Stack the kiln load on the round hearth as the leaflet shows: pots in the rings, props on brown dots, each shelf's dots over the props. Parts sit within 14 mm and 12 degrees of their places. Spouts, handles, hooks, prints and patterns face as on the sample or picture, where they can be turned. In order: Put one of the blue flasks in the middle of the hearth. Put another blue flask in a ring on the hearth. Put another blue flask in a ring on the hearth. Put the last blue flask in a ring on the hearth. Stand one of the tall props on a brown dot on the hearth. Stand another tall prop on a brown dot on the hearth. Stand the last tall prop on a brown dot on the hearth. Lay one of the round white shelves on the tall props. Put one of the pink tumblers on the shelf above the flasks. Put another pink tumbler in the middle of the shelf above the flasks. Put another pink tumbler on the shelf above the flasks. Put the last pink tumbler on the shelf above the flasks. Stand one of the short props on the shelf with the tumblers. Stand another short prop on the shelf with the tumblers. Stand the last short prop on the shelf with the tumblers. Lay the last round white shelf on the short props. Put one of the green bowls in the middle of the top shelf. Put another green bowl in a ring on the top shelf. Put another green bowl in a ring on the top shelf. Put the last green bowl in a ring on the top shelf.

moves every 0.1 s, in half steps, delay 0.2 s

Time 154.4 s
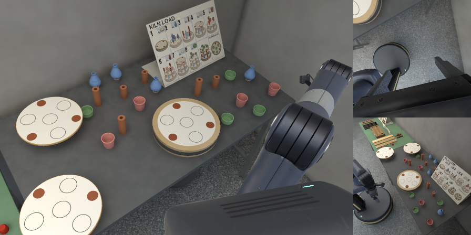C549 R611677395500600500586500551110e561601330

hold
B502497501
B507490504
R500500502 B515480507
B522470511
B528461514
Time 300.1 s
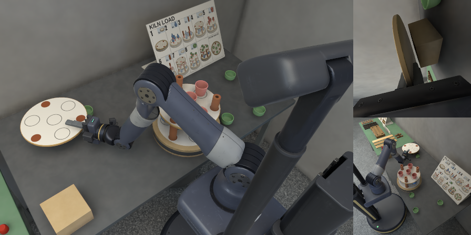C549 R410719427404504527504600500008e495638398

R521382503504502512500
R539390505504504512500
R557398505
R576412508503502510500
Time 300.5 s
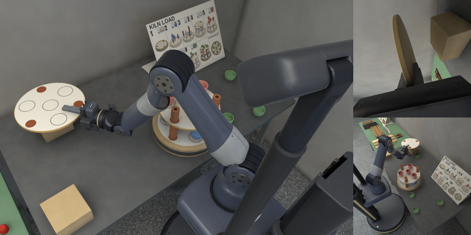C549 R413697427404503528503600500008e508622394

R590426510503504510500
R598442511501506508500
R602450509501506508500
R604458510
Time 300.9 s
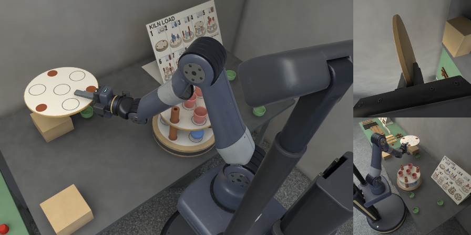C549 R428680429405502530502600501008e525609389

R607462512503504508500
R608468512503506508500
R608470512
R608474512503504508500
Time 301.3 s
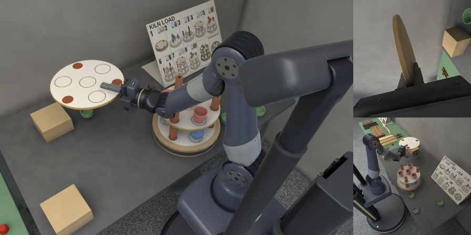C549 R451673431406502533503600500008e544601384

R611476514503506508500
R610480512501506508500
R610482512501506508500
R611486514503506508500
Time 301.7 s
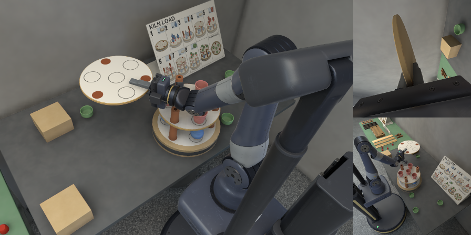C549 R475669433407502536503600501008e559597376

R611488514503506508500
R609494514503506508500
R609498514503508508500
R609504514501508508500
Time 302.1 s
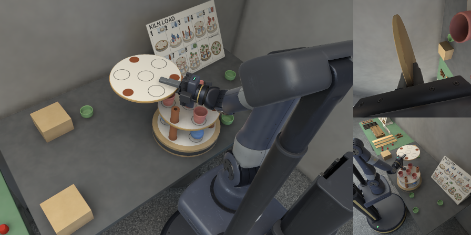C549 R497668435407502538503600501008e566597367

R607510514501506508500
R597520513503506508500
R582528511503506508500
R555534507
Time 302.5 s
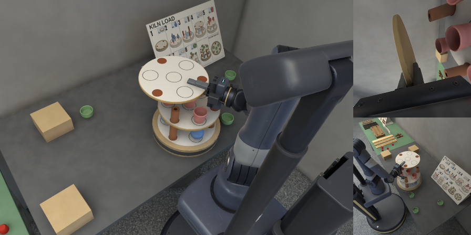C549 R524670438409503541504600501008e566597371

R535534505
R517526504
R508516501
R502506500
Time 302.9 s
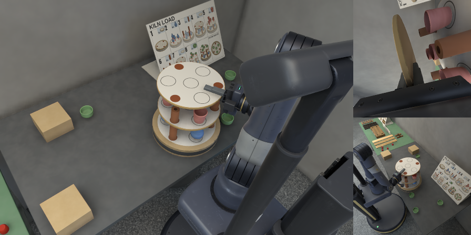C549 R537678439410503543504600501008e575599386

hold
hold
R500492498
R500492498503500510500
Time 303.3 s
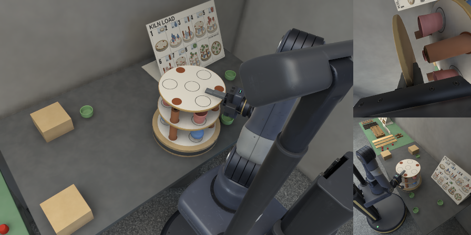C549 R538682439410503544503600500008e578601391

hold
R500496500
R500502500505500507500
R500508500
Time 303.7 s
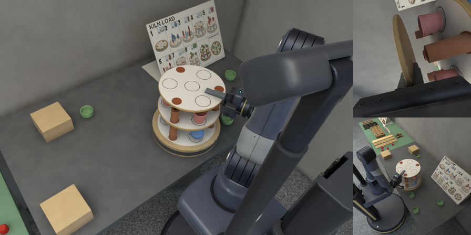C549 R538682439410502544502600501008e579601392

R500510498
R500508498
R500508498
R502506500
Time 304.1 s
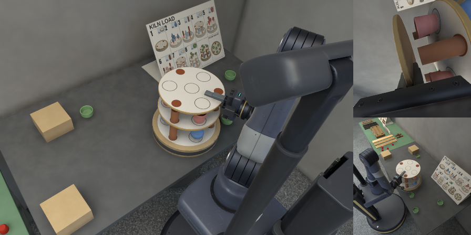C549 R538685439410501544502600501008e581603396

R502504500
R500504500
R500502498
R500500498
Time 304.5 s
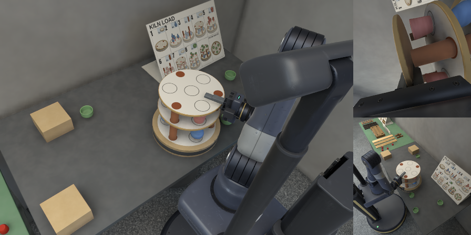C549 R538688439410501544502600501008e584605400

R500498498
R500498500
hold
R500498500500500500522
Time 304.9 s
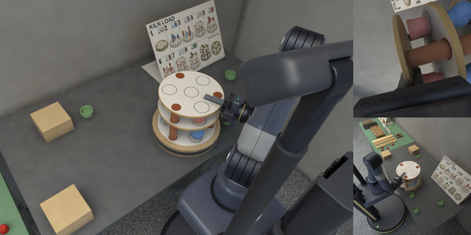C549 R538690439410501544502600501008e585606403

hold
hold
hold
hold
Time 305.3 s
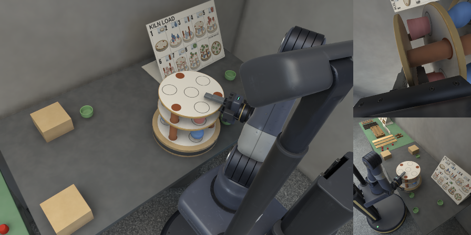C549 R538690439410501544502600502027e584605402

hold
R509500495
R526500486
R551500475
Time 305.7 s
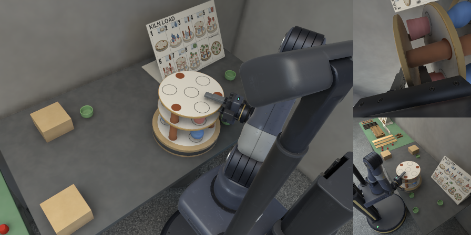C549 R538690439410501544502600502030e585606403

R576500464
R592502466500504498540
R597506483501512494540
R584514509504516487540
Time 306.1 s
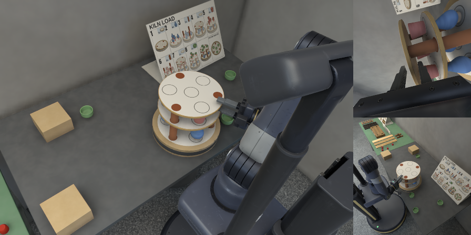C549 R549690434410501544502600502030e593606398

R563526536507516477534
R543534553508516469500
R530538561509514464500
R522538562507512465500
